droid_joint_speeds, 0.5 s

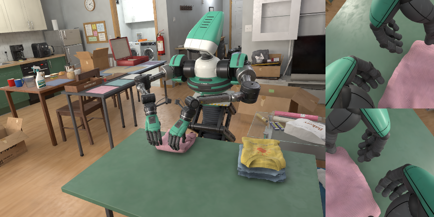R joints 93 32 -84 75 82 -62 15, 633 -86 62, -21 1 -98, 85 50 -18, 42, tips 15 18 124, 21 75 125, 4 76 125, -12 76 122, -28 78 110. L joints 89 23 -77 71 73 -66 19, 635 24 60, -21 0 -98, -85 50 18, 42, tips 15 -18 124, 21 -75 125, 4 -76 125, -13 -76 122, -28 -78 109. Torso joints 169. Base. Camera 1558 480 628, -82 -47 -34, -47 88 -9

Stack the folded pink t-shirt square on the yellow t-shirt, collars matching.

[-0.05, -0.03, -0.08, -0.05, -0.01, 0.11, -0.02, 0.56, 0.000, 0.000, 0.000, 0.000, 0.000, 0.000, 0.000, 0.000, 0.000, 0.000, 0.000, 0.000, 0.000, 0.000, 0.000, -0.04, -0.02, -0.08, -0.05, 0.00, 0.11, -0.01, 0.56, 0.000, 0.000, 0.000, 0.000, 0.000, 0.000, 0.000, 0.000, 0.000, 0.000, 0.000, 0.000, 0.000, 0.000, 0.000, -0.001, 0.000, 0.000, 0.000]
